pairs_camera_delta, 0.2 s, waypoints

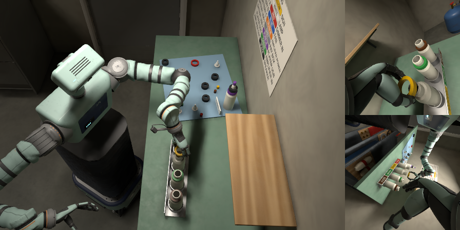R -310 388 1013, 76 60 24, 44 -75 50, 81, tips 13 -10 103, 18 89 104, 3 90 105. L 34 156 1219, -1 55 84, -65 -64 41, 44, tips 12 -10 105, 20 -66 105, 5 -67 105. Base. Camera 1306, 0 -55 -83

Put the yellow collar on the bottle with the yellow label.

R: position x=+0 y=-1 z=+0 rotation rx=-0.6 ry=+0.3 rz=-0.3 thumb thumb_x=+0 thumb_y=+0 thumb_z=+0 index index_x=+0 index_y=+0 index_z=+0 middle middle_x=+0 middle_y=+0 middle_z=+0 | L: position x=-4 y=+7 z=+1 rotation rx=-0.3 ry=-0.8 rz=-1.1 grip=-15 thumb thumb_x=+2 thumb_y=-18 thumb_z=-2 index index_x=-1 index_y=+8 index_z=-1 middle middle_x=+0 middle_y=+10 middle_z=-2 | base forward=+0 left=+0 turn_left=-0.1
